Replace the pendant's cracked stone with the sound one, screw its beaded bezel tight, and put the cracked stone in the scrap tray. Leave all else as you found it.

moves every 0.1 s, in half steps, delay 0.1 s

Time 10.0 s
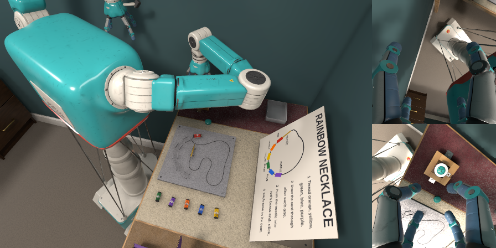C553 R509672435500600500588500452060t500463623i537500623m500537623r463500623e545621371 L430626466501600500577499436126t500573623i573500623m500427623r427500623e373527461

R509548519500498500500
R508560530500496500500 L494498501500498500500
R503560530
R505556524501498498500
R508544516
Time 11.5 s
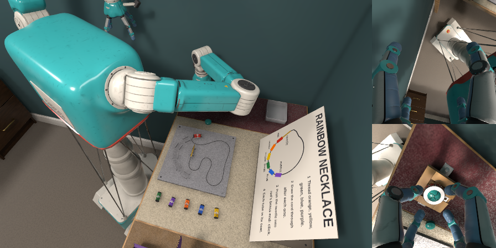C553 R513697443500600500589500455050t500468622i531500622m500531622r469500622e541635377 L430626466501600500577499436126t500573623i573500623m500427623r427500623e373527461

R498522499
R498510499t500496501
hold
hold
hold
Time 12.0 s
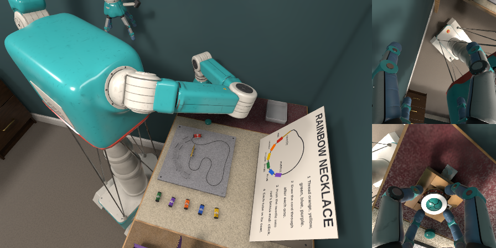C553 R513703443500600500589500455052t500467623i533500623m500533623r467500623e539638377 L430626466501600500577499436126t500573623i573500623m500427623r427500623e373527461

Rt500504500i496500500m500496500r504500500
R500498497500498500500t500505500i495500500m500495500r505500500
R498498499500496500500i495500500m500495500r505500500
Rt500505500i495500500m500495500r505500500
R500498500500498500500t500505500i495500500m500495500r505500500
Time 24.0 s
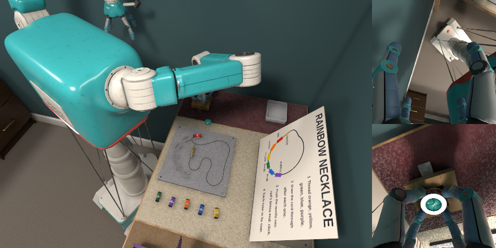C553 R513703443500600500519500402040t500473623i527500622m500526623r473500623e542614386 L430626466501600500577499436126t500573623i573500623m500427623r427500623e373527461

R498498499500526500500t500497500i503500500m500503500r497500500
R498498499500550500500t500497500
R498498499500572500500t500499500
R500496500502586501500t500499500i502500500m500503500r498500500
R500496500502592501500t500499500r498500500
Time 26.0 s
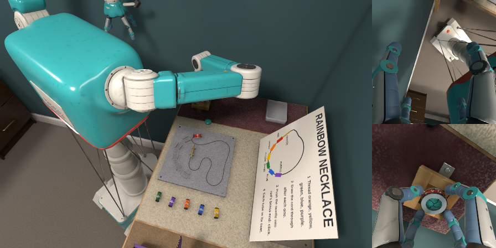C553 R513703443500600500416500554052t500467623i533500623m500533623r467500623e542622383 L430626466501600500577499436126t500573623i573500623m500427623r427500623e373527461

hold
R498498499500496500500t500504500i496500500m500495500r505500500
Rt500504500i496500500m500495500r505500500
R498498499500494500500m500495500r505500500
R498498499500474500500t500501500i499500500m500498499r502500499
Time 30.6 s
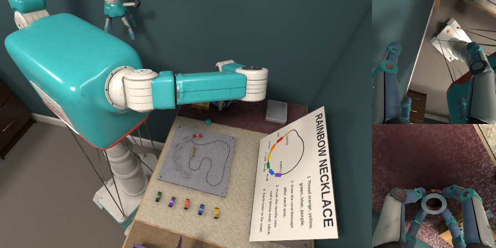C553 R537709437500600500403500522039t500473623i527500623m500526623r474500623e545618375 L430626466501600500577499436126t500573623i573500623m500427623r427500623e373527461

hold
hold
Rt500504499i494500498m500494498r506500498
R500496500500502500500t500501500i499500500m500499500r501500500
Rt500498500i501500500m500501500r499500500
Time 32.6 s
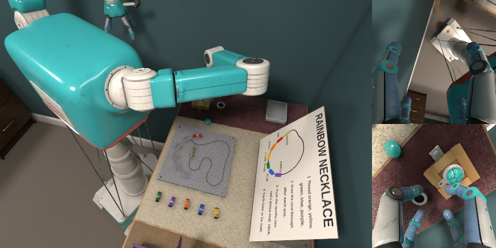C553 R524695440500600500527500596053t500467623i533500623m500533623r467500623e545613377 L430626466501600500577499436126t500573623i573500623m500427623r427500623e373527461

R459498509502582501500
R461498509500574503500e493506522
R472496507500556500500e495504516
R482496504500536500500e496504512
R490498500500518500500
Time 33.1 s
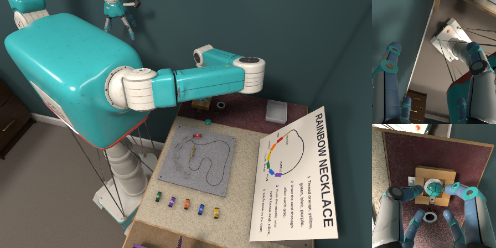C553 R514695443500600500583500556053t500467623i533500623m500533623r467500623e543616382 L430626466501600500577499436126t500573623i573500623m500427623r427500623e373527461

hold
hold
R500510500t500504500i496500500m500496500r504500500
R498522499t500505500i495500500m500495500r505500500
R498528499m500495500
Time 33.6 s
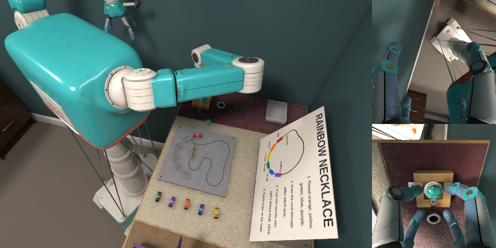C553 R513696443500600500587500549051t500468623i532500623m500533623r468500623e543616382 L430626466501600500577499436126t500573623i573500623m500427623r427500623e373527461

R498528499t500501500i499500500m500499500r501500500
R498524499t500504499i494500498m500494498r506500498
R498516499t500502500i498500500m500498500r502500500
R500508500t500503499i496500499m500496499r504500499
Rt500505499i493500498m500492498r508500498
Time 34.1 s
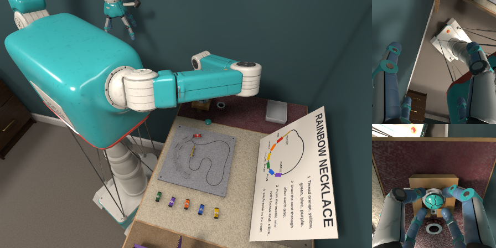C553 R512703443500600500587500549039t500474623i526500622m500526622r474500622e542621383 L430626466501600500577499436126t500573623i573500623m500427623r427500623e373527461

Rt500501500i499500500m500499500r501500500
R498496499t500503499i495500499m500495499r505500499
Rt500497501i504500502m500504502r496500502
Rr495500502
Rt500502501i498500501m500498501r497500501
hold
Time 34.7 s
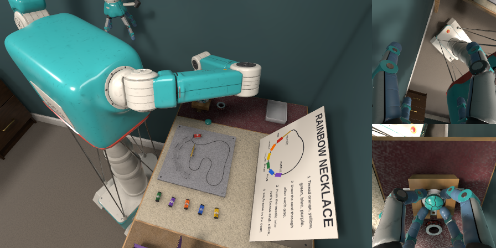C553 R513703443500600500587500549036t500475623i524500623m500524623r475500623e542621383 L430626466501600500577499436126t500573623i573500623m500427623r427500623e373527461

R498498499500498500500t500504500m500495500
Ri496500500m500499500
Rt500502499i497500499m500496498r503500499
Rt500503498i496500498m500494497r505500498
R500498497500498500500t500504499m500493498r506500499
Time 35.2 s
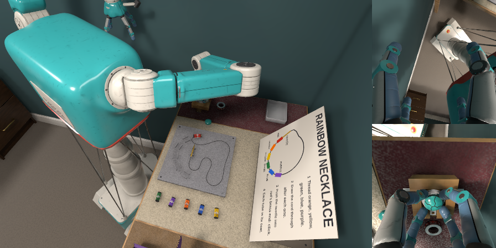C553 R512703443500600500587500550030t500478623i520500623m500521623r475500623e542621383 L430626466501600500577499436126t500573623i573500623m500427623r427500623e373527461

Ri497500499m500495499r504500499
hold
Rm500497499
R498498499
R500490497
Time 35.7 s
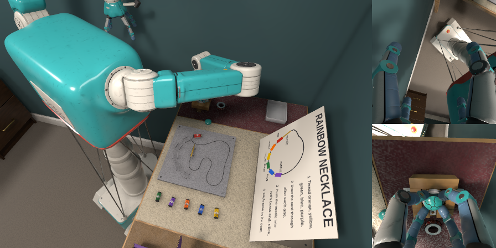C553 R512703443500600500586500551026t500480623i519500622m500519622r478500622e542621383 L430626466501600500577499436126t500573623i573500623m500427623r427500623e373527461

R500478497
R500466500
R500462500
R500468500
R498480499
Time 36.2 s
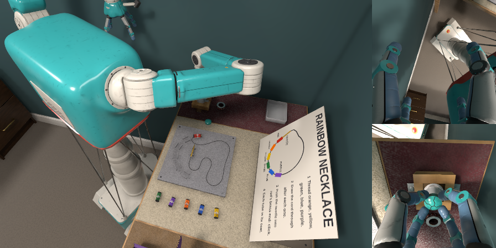C553 R512697443500600500586500551027t500480623i519500622m500520623r478500622e543618382 L430626466501600500577499436126t500573623i573500623m500427623r427500623e373527461

hold
hold
hold
R521498495
R544498490502500497500
R571498485504500495500
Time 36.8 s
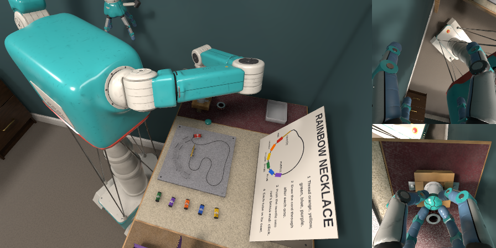C553 R514695443500600500586500551027t500480623i519500622m500520623r478500622e543616381 L430626466501600500577499436126t500573623i573500623m500427623r427500623e373527461

R589500480505500494500
R603500478503500492500e509484457
R608500477503500492500e507486460
R608498477503500492500e505492466
R606500476504502491500e504496468
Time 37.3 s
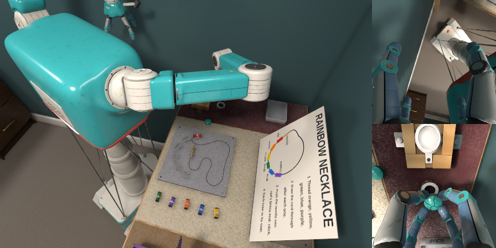C553 R538696438506600503586493551027t500480623i519500622m500520623r478500622e546613370 L430626466501600500577499436126t500573623i573500623m500427623r427500623e373527461

R606500476504502491500e503498472
R609500476503500492500e501500481
R608500477503500492500
R608500477506500492500
R606502476506500492500
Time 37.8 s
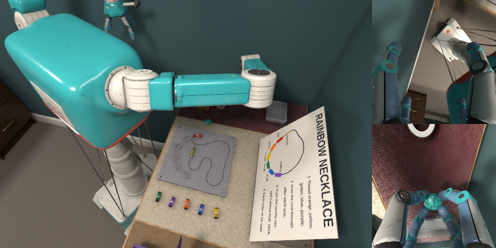C553 R568696432513599506586486550027t500480623i519500622m500520623r478500622e546613364 L430626466501600500577499436126t500573623i573500623m500427623r427500623e373527461

R605498478504502491500
R601498480503502492500
R589500480503500492500
R566500484
R544498490501500496500
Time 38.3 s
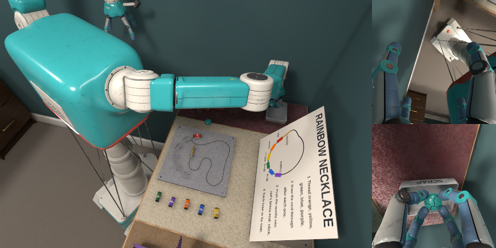C553 R596697426519598510585478549027t500480623i519500622m500520623r478500622e546618366 L430626466501600500577499436126t500573623i573500623m500427623r427500623e373527461

R521496495
R504496498501500498500
hold
hold
R497512498
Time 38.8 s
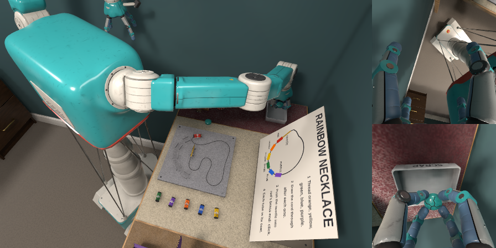C553 R602697425521597511584476549027t500480623i519500622m500520623r478500622e545620368 L430626466501600500577499436126t500573623i573500623m500427623r427500623e373527461

R494528498
R494538498t500503498i499499499m500497499r502499499
R497538498e495518514
R496532499
R500518500
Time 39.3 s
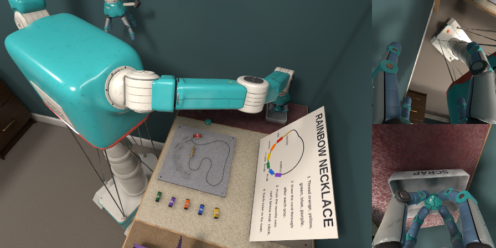C553 R601705425521597511584477548027t500480622i519500622m500520623r478500622e544624370 L430626466501600500577499436126t500573623i573500623m500427623r427500623e373527461

R498508499
hold
hold
Rt500502499i499499500m500498499
R500496500500498500500t500501500m500499500r501500500
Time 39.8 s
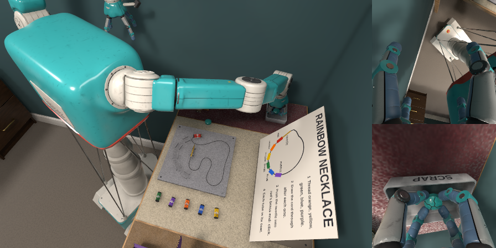C553 R601708425521597511584476549027t500480622i519500622m500520623r478500622e544626371 L430626466501600500577499436126t500573623i573500623m500427623r427500623e373527461

Rt500499500i501500500m500501500r499500500
R498492499498498499500t500498500i502500500m500502500r498500500
R498476499t500496500i504500500m500503500r496500500
R494458498t500496500i505500500m500506500
R466454495500500503500t500496501i505500501
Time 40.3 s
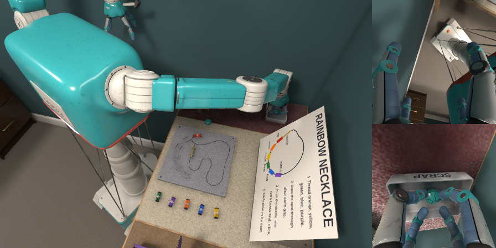C553 R601705425521597510583476550032t500477622i521500622m500522623r476500622e544624371 L430626466501600500577499436126t500573623i573500623m500427623r427500623e373527461

R434460489498500506500t500497501i505500501r498500501
R410476484497500508500m500502500
R396492483496500509500t500498500
R391502483496500509500m500501500
R391502483496500509500e499478467
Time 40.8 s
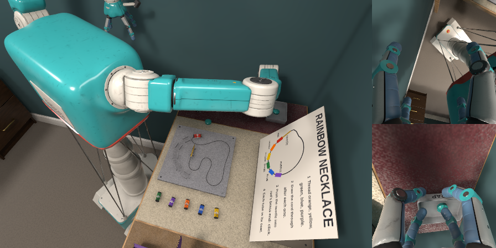C553 R580699422516598508585482550041t500473623i527500623m500527623r473500623e546615358 L430626466501600500577499436126t500573623i573500623m500427623r427500623e373527461

R390500481496498509500e499480477
R390500484496498509500
R390500484496500509500
R391502483496500509500
R391502483496500509500
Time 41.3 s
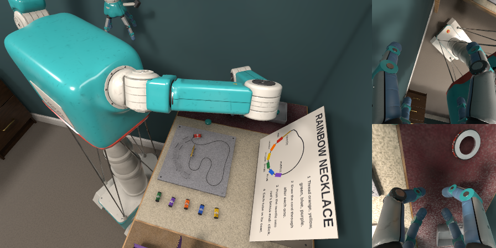C553 R550700417508600504585491551042t500472623i527500623m500528623r473500623e546611352 L430626466501600500577499436126t500573623i573500623m500427623r427500623e373527461

R393500484496500509500
R397500485496500509500
R408500487497500508500e502508511
R431500489498500506500e501508513
R456498493498500503500e501504513
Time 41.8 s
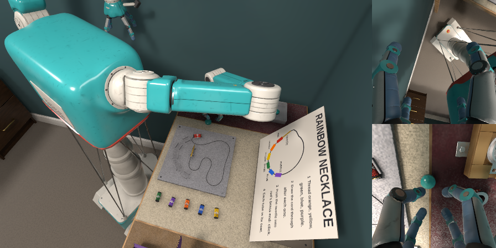C553 R524700413501600501586498551042t500472623i527500623m500528623r473500623e546613352 L430626466501600500577499436126t500573623i573500623m500427623r427500623e373527461

R478498496
hold
hold
hold
R500512497t500502499i498500499m500497499r503500499
R500528497t500506498i491500497m500490497r509500497
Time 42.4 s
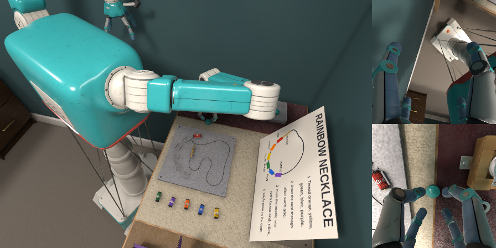C553 R520701412500600500586500551042t500472623i527500623m500528623r473500623e546613354 L430626466501600500577499436126t500573623i573500623m500427623r427500623e373527461

R500534497t500502499i497500499m500497499r503500499
R500532497t500506498i491500497m500491497r509500497
R500526500t500498502i504500502m500504502r496500502
R500520500
R500510500
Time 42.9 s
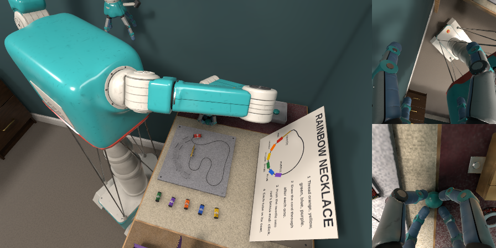C553 R520709412500600500586500551032t500476622i521500621m500522622r479500622e546618355 L430626466501600500577499436126t500573623i573500623m500427623r427500623e373527461

Rm500503501
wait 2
Rt500505500i496500500m500495500r505500500
hold
R500498500500498500500t500505500i495500500m500495500
Rt500505500i495500500m500495500r505500500
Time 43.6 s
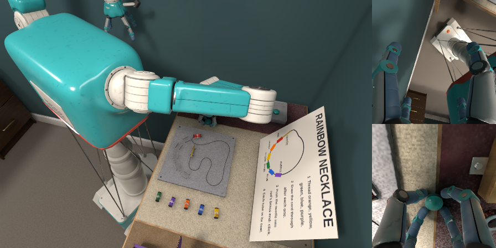C553 R520710412500600500586500551032t500478623i523500623m500523623r477500623e546619355 L430626466501600500577499436126t500573623i573500623m500427623r427500623e373527461

Rt500505500i495500500m500495500r505500500
R498500499t500500499i495500500m500499500r501500500
Rt500503498i495500498m500494497r505500498
R498500499500498500500t500504498r506500497
hold
Rr505500498
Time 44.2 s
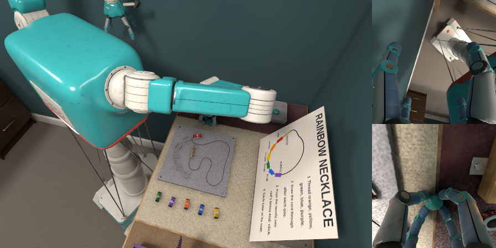C553 R520710412500600500585500553027t500480623i520500623m500520623r480500623e546619355 L430626466501600500577499436126t500573623i573500623m500427623r427500623e373527461

R498490499
R500480500
R500466500
R498456499
R498458499
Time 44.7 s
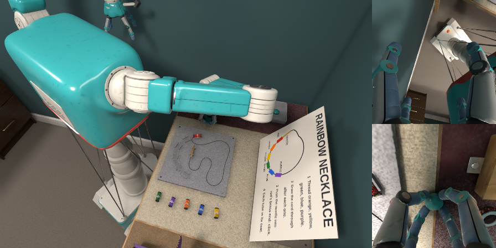C553 R520707412500600500585500553026t500480623i520500623m500520623r480500623e546617354 L430626466501600500577499436126t500573623i573500623m500427623r427500623e373527461

R501470498
R500484500
hold
hold
R498498499
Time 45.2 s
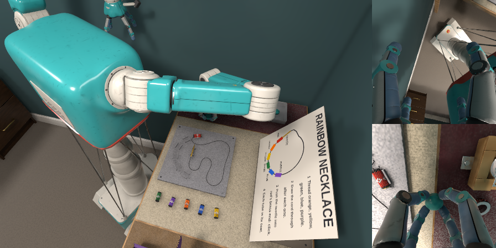C553 R520700412500600500585500553026t500480623i520500623m500520623r480500623e546614353 L430626466501600500577499436126t500573623i573500623m500427623r427500623e373527461

R499496502500496500500
R496490512500482500500
R493480530500466500500
R487474548500442500500
R484474560500424500500e501492560
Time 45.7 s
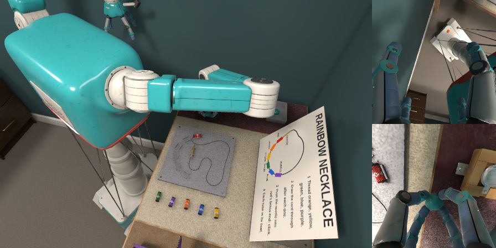C553 R519698416500600500574500568026t500480623i520500623m500520623r480500623e546613356 L430626466501600500577499436126t500573623i573500623m500427623r427500623e373527461

R484482565500414500500e499492566
R486490564500408500500e495496568
R484496560498408499500
R484496560501408498500
R486498557501414498500
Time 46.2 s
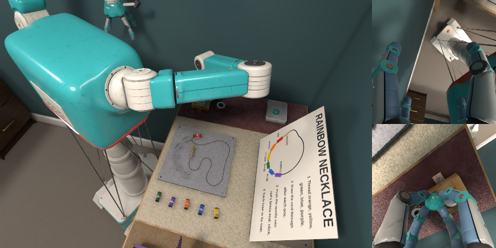C553 R514695434500600499501501600026t500480623i520500623m500520623r480500623e545612373 L430626466501600500577499436126t500573623i573500623m500427623r427500623e373527461

R488502551501422498500
R491514533500448500500
R497522515500476500500
R499516502500492500500
R498504499
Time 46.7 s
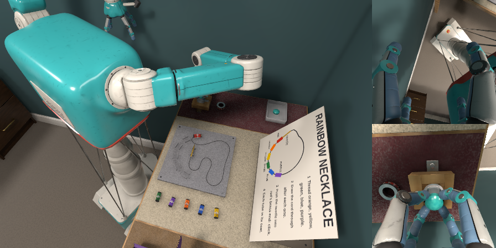C553 R513699443500600500454500589026t500480623i520500623m500520623r480500623e543615384 L430626466501600500577499436126t500573623i573500623m500427623r427500623e373527461

hold
hold
R501504498
R501510498
R501512498
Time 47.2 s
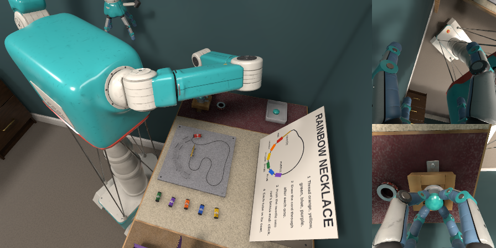C553 R513700443500600500453500588026t500480623i520500623m500520623r480500623e543616384 L430626466501600500577499436126t500573623i573500623m500427623r427500623e373527461

R501510498
R500508497
R498506499
hold
R500500500
